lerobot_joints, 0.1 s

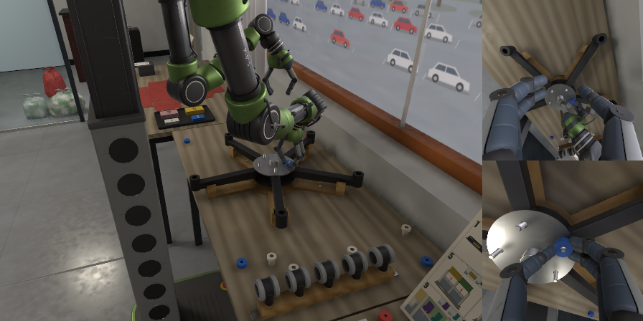R joints -37 14 69 39 -85 89, 407 113 95, -2 -3 -100, 58 -82 2, 17, tips 0 -18 144, 12 18 146, -12 15 145. L joints 21 -4 125 30 -92 138, 447 301 292, 0 0 -100, 86 -51 0, 47, tips 0 32 146, 12 -31 146, -12 -32 146. Torso joints 728. Base. Camera -81 -875 740, 26 82 -50, 95 -32 -3
{"right_j1.pos": -37.4, "right_j2.pos": 14.3, "right_j3.pos": 69.4, "right_j4.pos": 39.2, "right_j5.pos": -85.0, "right_j6.pos": 88.8, "right_grip.pos": 13, "right_thumb_x.pos": 0.0, "right_thumb_y.pos": -17.9, "right_thumb_z.pos": 143.8, "right_index_x.pos": 11.5, "right_index_y.pos": 17.7, "right_index_z.pos": 145.6, "right_middle_x.pos": -11.5, "right_middle_y.pos": 14.6, "right_middle_z.pos": 145.2, "left_j1.pos": 20.6, "left_j2.pos": -3.9, "left_j3.pos": 124.8, "left_j4.pos": 30.1, "left_j5.pos": -92.5, "left_j6.pos": 138.0, "left_grip.pos": 37, "left_thumb_x.pos": 0.0, "left_thumb_y.pos": 32.2, "left_thumb_z.pos": 145.7, "left_index_x.pos": 11.5, "left_index_y.pos": -31.2, "left_index_z.pos": 146.3, "left_middle_x.pos": -11.5, "left_middle_y.pos": -31.7, "left_middle_z.pos": 146.2, "t1.pos": 727.5, "forward.pos": 0.0, "left.pos": 0.0, "turn_left.pos": 0.0}

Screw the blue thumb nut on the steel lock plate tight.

{"right_j1.pos": -38.5, "right_j2.pos": 8.0, "right_j3.pos": 77.9, "right_j4.pos": 35.6, "right_j5.pos": -66.4, "right_j6.pos": 116.4, "right_grip.pos": 2, "right_thumb_x.pos": 0.0, "right_thumb_y.pos": 9.9, "right_thumb_z.pos": 129.1, "right_index_x.pos": 11.5, "right_index_y.pos": -5.1, "right_index_z.pos": 135.7, "right_middle_x.pos": -11.5, "right_middle_y.pos": -5.2, "right_middle_z.pos": 136.2, "left_j1.pos": 20.6, "left_j2.pos": -3.9, "left_j3.pos": 124.8, "left_j4.pos": 30.0, "left_j5.pos": -92.4, "left_j6.pos": 138.0, "left_grip.pos": 37, "left_thumb_x.pos": 0.0, "left_thumb_y.pos": 31.9, "left_thumb_z.pos": 145.7, "left_index_x.pos": 11.5, "left_index_y.pos": -31.3, "left_index_z.pos": 146.2, "left_middle_x.pos": -11.5, "left_middle_y.pos": -32.2, "left_middle_z.pos": 146.2, "t1.pos": 727.5, "forward.pos": 0.1, "left.pos": -0.2, "turn_left.pos": 0.0}
